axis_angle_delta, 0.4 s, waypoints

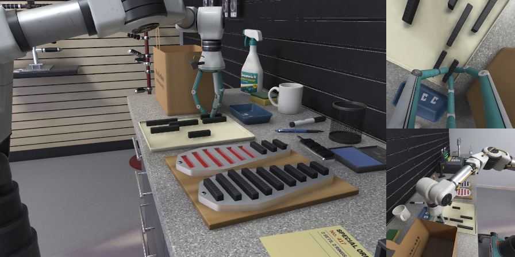R 632 157 21, 0 0 -100, -15 99 0, 14, tips 0 -12 199, 12 8 199, -11 8 200. Base. Camera 432 -833 323, 13 94 -33, 99 -14 -1

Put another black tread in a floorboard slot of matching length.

position: 0.1 -1.5 3.6; gripper: 0.0; thumb: 0.0 1.5 -0.5; index: -0.7 -1.1 -0.4; middle: 0.7 -1.1 -0.4
base: 0.0 0.0 0.0
